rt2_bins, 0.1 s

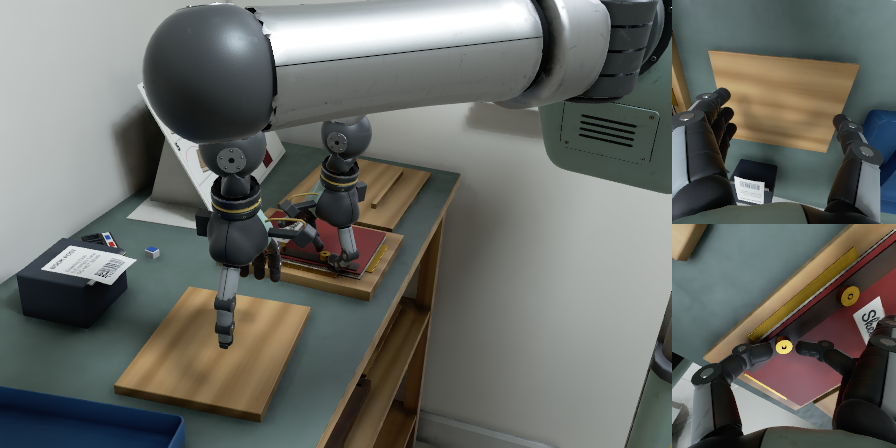R 463 10 39, 14 -6 -99, 91 -38 16, 23, tips 0 -21 129, 23 101 131, 0 20 131, -23 99 132. L 429 280 110, 4 -13 -99, -31 94 -14, 118, tips 0 69 145, 23 -67 147, 0 -67 147, -23 -67 147. Base. Camera -74 935 654, 44 -77 -46, -86 -51 5

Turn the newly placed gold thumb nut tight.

0 128 128 128 128 128 126 218 128 130 128 128 128 128 128 125 128 128 128 129 128 128 128 128 128 128 16 128 128 128 128 128 128 128 128 128 128 128 128 128 128 128
